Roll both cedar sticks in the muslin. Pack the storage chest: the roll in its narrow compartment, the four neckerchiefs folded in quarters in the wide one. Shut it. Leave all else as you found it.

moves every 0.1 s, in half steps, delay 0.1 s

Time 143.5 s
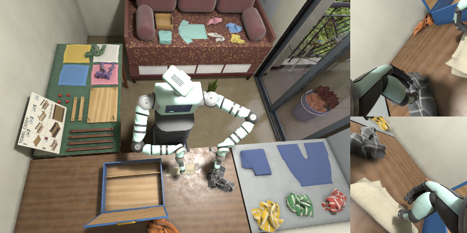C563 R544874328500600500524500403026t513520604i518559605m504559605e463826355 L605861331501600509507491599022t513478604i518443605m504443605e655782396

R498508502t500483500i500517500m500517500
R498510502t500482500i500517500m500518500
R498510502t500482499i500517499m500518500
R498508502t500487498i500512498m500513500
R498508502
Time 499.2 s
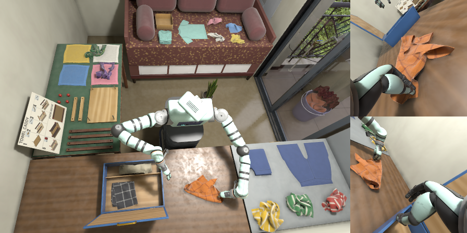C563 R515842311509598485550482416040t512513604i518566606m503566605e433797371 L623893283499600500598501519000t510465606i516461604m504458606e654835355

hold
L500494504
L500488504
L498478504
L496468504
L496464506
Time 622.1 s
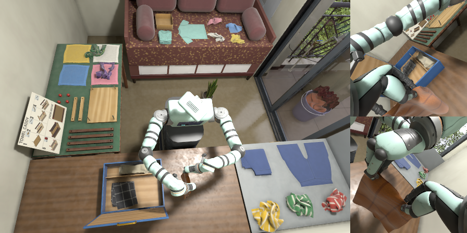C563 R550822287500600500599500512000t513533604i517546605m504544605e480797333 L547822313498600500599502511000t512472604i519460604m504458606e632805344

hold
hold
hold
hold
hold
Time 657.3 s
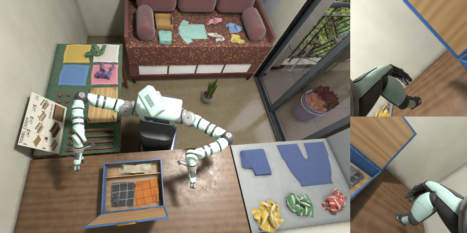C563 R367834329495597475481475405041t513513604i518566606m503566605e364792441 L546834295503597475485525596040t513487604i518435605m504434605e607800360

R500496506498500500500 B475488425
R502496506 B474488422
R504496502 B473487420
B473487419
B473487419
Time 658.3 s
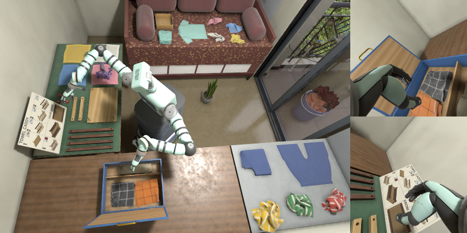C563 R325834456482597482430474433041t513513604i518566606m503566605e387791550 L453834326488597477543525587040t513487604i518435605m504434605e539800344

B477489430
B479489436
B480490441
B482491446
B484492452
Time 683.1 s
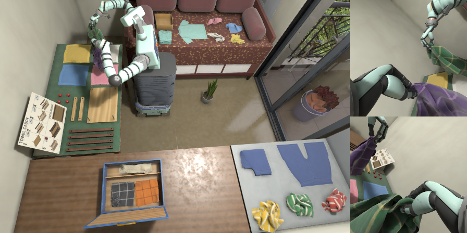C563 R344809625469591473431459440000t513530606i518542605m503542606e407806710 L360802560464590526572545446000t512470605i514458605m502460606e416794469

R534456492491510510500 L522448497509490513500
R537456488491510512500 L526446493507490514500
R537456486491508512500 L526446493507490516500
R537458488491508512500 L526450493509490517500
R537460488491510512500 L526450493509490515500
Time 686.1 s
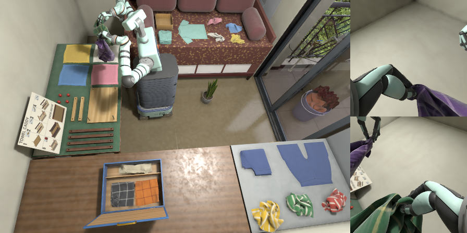C563 R372779595441571461441429461000t513530606i518542605m503542606e401791690 L386764536424562519560579485000t512470606i514458605m502460606e446781454

B482538563
B479541569
B478544572
B477546576
R506496498 B476547578
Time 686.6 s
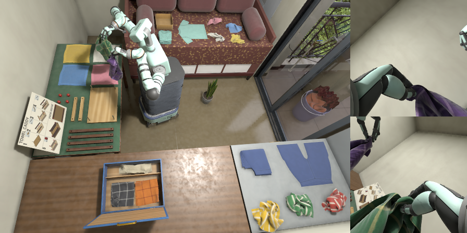C563 R390779545454571447453429447000t513530606i518542605m503542606e392791639 L419764491421562497562579502000t512470606i514458605m502460606e505781428

B476548579
B476548580
B476547579
B477546576
B478545573
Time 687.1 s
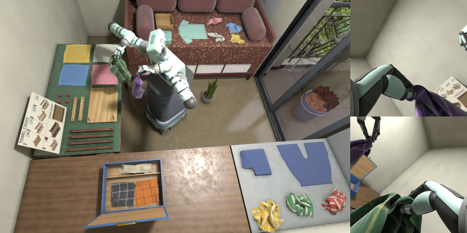C563 R425779496472571435471429435000t513530606i518542605m503542606e398791587 L470764455426562474558579521000t512470606i514458605m502460606e570781420

B479542570
B480539564
B482535558
B485531551
B488527544
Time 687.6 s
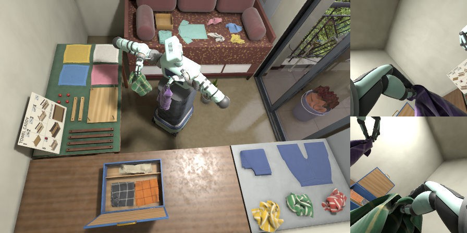C563 R461779469487571431487429430000t513530606i518542605m503542606e411791556 L514764439433561458552579533000t512470606i514458605m502460606e613781426

B490522536
B492517528
B495511518
B498505509
B502502504
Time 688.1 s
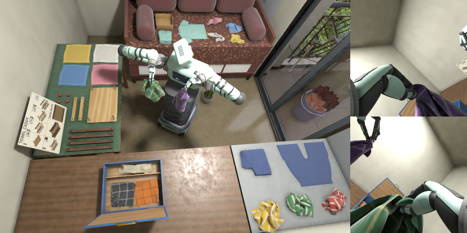C563 R483779457496571430496429429000t513530606i518542605m503542606e422791537 L539764434439561450547579540000t512470606i514458605m502460606e638781434

B509501506
B517502512
B526503519
B535504525
B542506530
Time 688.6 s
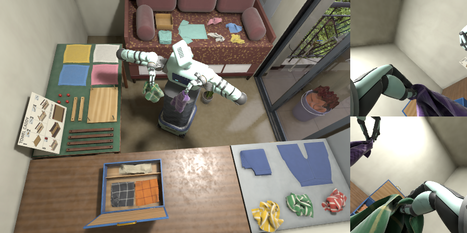C563 R484779449499571429499429429000t513530606i518542605m503542606e421791524 L541764428442561447546579541000t512470606i514458605m502460606e641781431

B548507535
B553508539
B558509542
B562510545
B564510546
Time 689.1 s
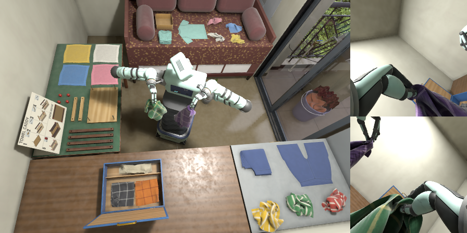C563 R490779412509571430509429430000t513530606i518542605m503542606e417791479 L549764399450562439539579547000t512471606i514458605m502460606e648781416

B565510547
B564510547
B563510546
L504496508 B560510544
B556509541
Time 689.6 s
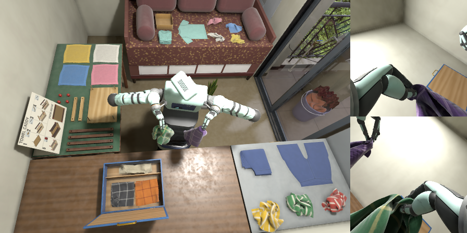C563 R507779362523571433522429433000t513530606i518542605m503542606e424791409 L568764361463562431529579554000t512471606i514458605m502460606e663781397

B552508538
B545506533
B538505528
B531504523
B523503517
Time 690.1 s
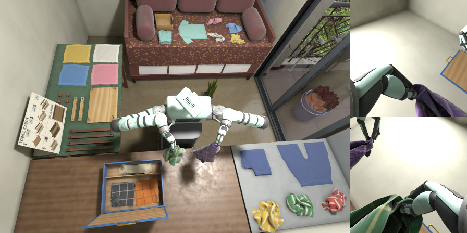C563 R523779333530571436530430436000t513530606i518542605m503542606e433790376 L584764340471562427523579557000t512471606i514458605m502460606e672781389

B514502510
hold
hold
hold
hold
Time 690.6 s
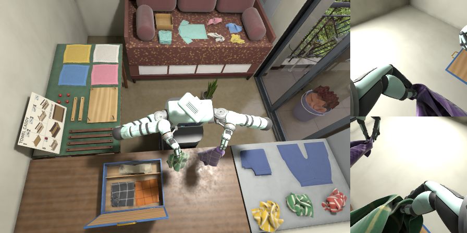C563 R529779327533571437532429437000t513530606i518542605m503542606e436790365 L589764335474561426521579558000t512471606i514458605m502460606e675781386

hold
hold
hold
hold
hold
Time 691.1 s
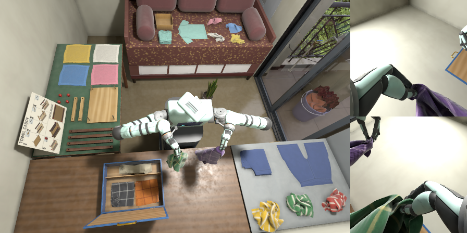C563 R528779326533571437532429437000t513530606i518542605m503542606e436791365 L588764335474562426521579558000t512471606i514458605m502460606e675781386

hold
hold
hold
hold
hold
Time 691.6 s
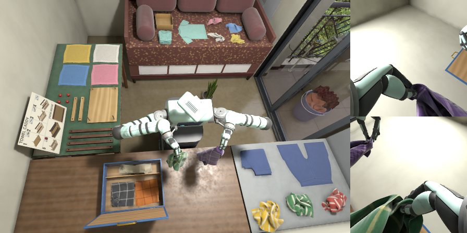C563 R528779327533571437532429437000t513530606i518542605m503542606e436791365 L588764335474562426521579558000t512471606i514458605m502460606e675781386

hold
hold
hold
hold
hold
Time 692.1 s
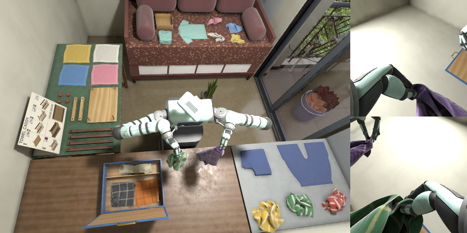C563 R528779327533571437532429437000t513530606i518542605m503542606e436791365 L588764335474562426521579558000t512471606i514458605m502460606e675781386

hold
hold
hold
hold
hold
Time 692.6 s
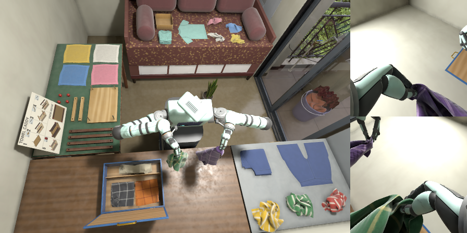C563 R528779327533571437532429437000t513530606i518542605m503542606e436791365 L588764335474562426521579558000t512471606i514458605m502460606e675781386

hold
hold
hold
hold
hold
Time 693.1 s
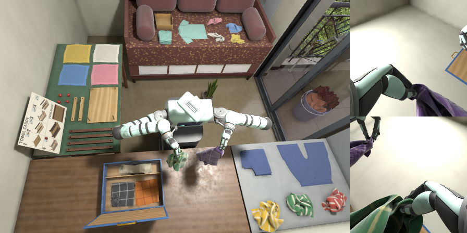C563 R528779327533571437532429437000t513530606i518542605m503542606e436791365 L588764335474562426521579558000t512471606i514458605m502460606e675781386

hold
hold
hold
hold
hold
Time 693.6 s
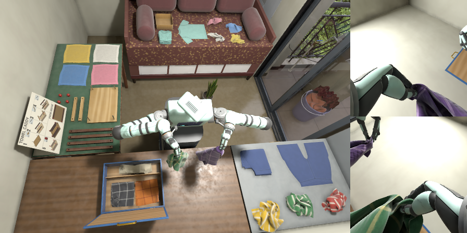C563 R528779327533571437532429437000t513530606i518542605m503542606e436791365 L588764335474562426521579558000t512471606i514458605m502460606e675781386

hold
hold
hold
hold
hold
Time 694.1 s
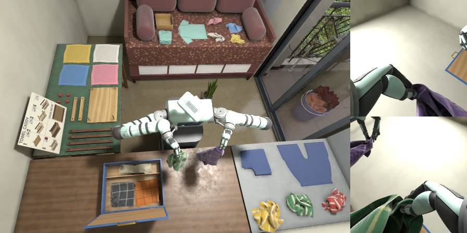C563 R528779327533571437532429437000t513530606i518542605m503542606e436791365 L588764335474562426521579558000t512471606i514458605m502460606e675781386

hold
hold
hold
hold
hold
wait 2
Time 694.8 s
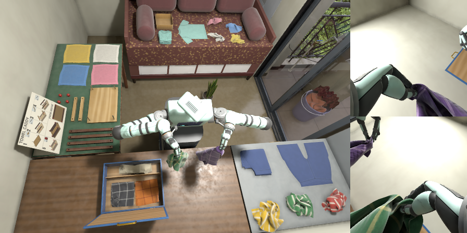C563 R528779327533571437532429437000t513530606i518542605m503542606e436791365 L588764335474562426521579558000t512471606i514458605m502460606e675781386

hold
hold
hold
L510498495500498500500
L525500485
L539502476500496500500
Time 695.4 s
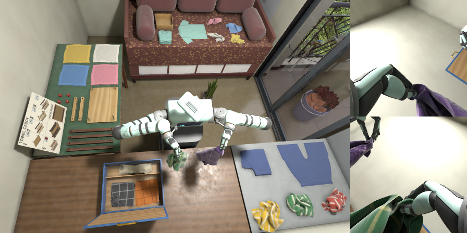C563 R528779327533571437532429437000t513530606i518542605m503542606e436791365 L589764334474562426520579558000t512471606i514458605m502460606e675782387

L548504469500494500500
L552506465502494500500
L552504463502494500500
L552502463500494500500
L552504465500494498500
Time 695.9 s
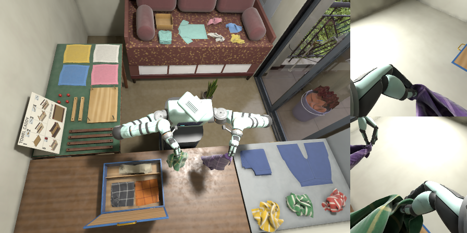C563 R528779327533571437532429437000t513530606i518542605m503542606e436791365 L604766324478562425517578560000t512471606i514458605m502460606e681788396

L552506465500492498500
L552504465502492500500
L552504465502494500500
L552504465500494500500
L550504465500494500500
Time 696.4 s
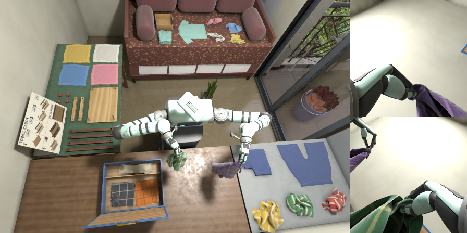C563 R528779327533571437532429437000t513530606i518542605m503542606e436791365 L617768314482564425515577562000t512471606i514458605m502460606e683790400

L550504465500494500500
L550506465500492500500
L546510462502492500500
L538516460502494498500
L532522458502494498500
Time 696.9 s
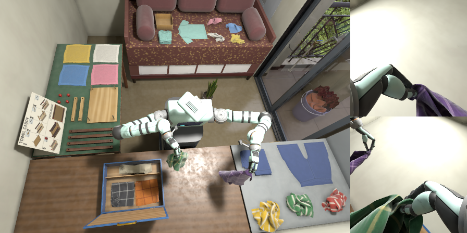C563 R528779327533571437532429437000t513530606i518542605m503542606e436791365 L631771303486564425511576564000t512471606i514458605m502460606e684792401

L526526455504494500500
L523530453506494500500
L521532453504494498500
L521532453504494498500e494512468
L520532455504494500500
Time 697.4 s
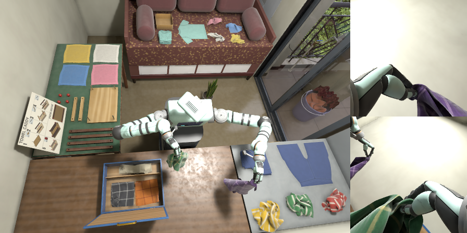C563 R528779327533571437532429437000t513530606i518542605m503542606e436791365 L639779290491568427508574567000t512471606i514458605m502460606e683796394

L518532457504494500500
L510536460504496498500
L500542466504496498500
L490548471504498500500
L479550477504500500500
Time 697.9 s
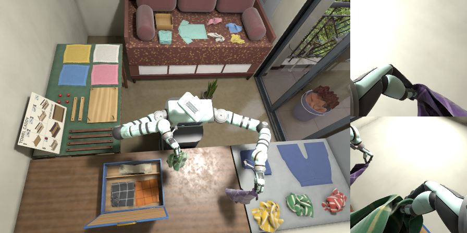C563 R528779327533571437532429437000t513530606i518542605m503542606e436791365 L643790278494571430506570571000t512471606i514458605m502460606e681800386

L471548478504500498500
L467546478504502498500
L465546478504502500500
L463544478504502500500
L463544478504504500500
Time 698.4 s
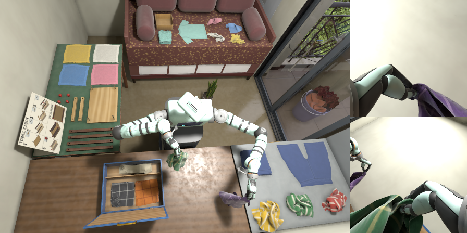C563 R528779327533571437532429437000t513530606i518542605m503542606e436791365 L635805271494574433507567574000t512471606i514458605m502460606e679807377

L465546478
L465544476502502498500
L463544476504504498500
L463544478504504500500
L463544478504502500500
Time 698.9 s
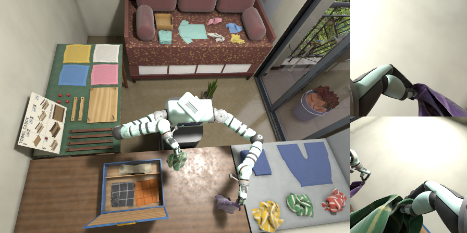C563 R528779327533571437532429437000t513530606i518542605m503542606e436791365 L624820263492577437510564576000t512471606i514458605m502460606e672816367

L463544476504502500500
L463544478502504500500e470522468
L463544480502504498500
L463544480504502498500
L465546480504502500500
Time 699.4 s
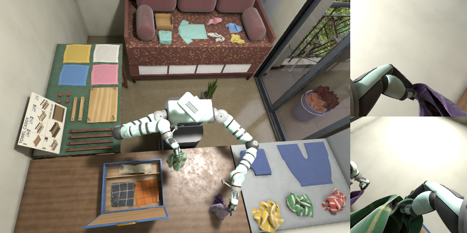C563 R528779327533571437532429437000t513530606i518542605m503542606e436791365 L614833256491579440513561578000t512471606i514458605m502460606e664823359

L465546480504502500500
L465546480
L463546482502502498500
L463546482504504498500
L465546480504502500500
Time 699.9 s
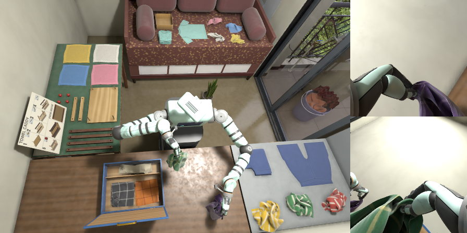C563 R528779327533571437532429437000t513530606i518542605m503542606e436791365 L605846250490581443514558580000t512471606i514458605m502460606e657829354

L465546480504502500500
L465546482
L465546484502502500500
L469548484504502500500
L473550486504502498500e455512484
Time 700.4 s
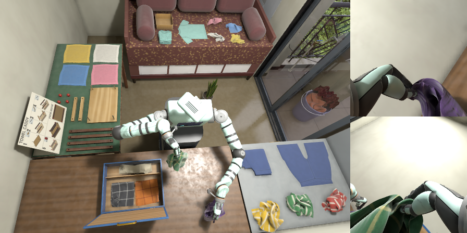C563 R528779327533571437532429437000t513530606i518542605m503542606e436791365 L594862244489584447517554582000t512471606i514458605m502460606e643837348

L473552488e453514485
L473552488502500500500
L475552489504502500500
L480544493504502498500
L484534495
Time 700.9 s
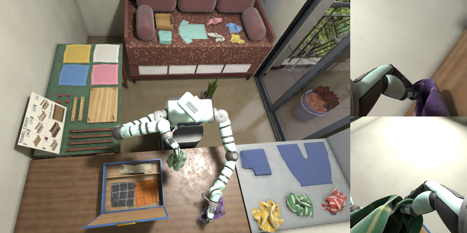C563 R528779327533571437532429437000t513530606i518542605m503542606e436790365 L586877240489586450519551584000t512471606i514458605m502460606e630841345

L490522497502500500500
L494512500
L498504502
hold
hold
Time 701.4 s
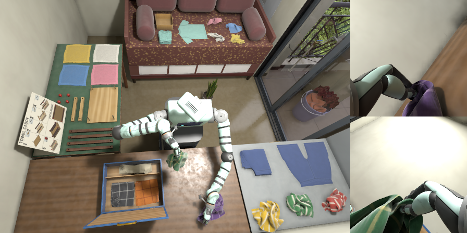C563 R528779327533571437532429437000t513530606i518542605m503542606e436790365 L584883238489587451519550585000t512471606i514458605m502460606e626842345

L500496504
hold
L502494506t502481493i502510496m502504497
L502488508t501495498i503498500m501493500
L501486510t500511499i503482501m500479500
L501486510t500517499i502478500m500478500
L501486510t500518499i501480499m501483499
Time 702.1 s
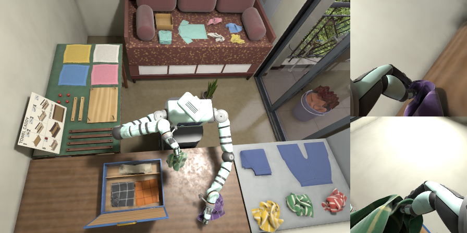C563 R528779327533571437532429437000t513530606i518542605m503542606e436791365 L584881239489587451519550585013t513474605i517449606m503448606e627842345

L501486510t500510499i501489499m501490499
L501486510t500504500i500496500
L501486510m500498500
L500484508
L502484508
